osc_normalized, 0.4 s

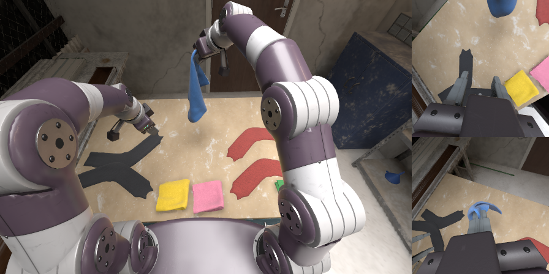R 614 21 1276, 57 40 -71, 57 -82 0, 3. L 447 206 1109, 41 -6 -91, -70 -66 -27, 50. Base. Head 0 52. Camera 17 1 1593, 62 0 -79, 0 -100 0

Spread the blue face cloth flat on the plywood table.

[0.000, 0.000, 0.000, 0.000, 0.000, 0.000, 0.99, 0.000, 0.000, 0.000, 0.000, 0.000, 0.000, -0.06, 0.000, 0.000, 0.000, 0.000, 0.000]
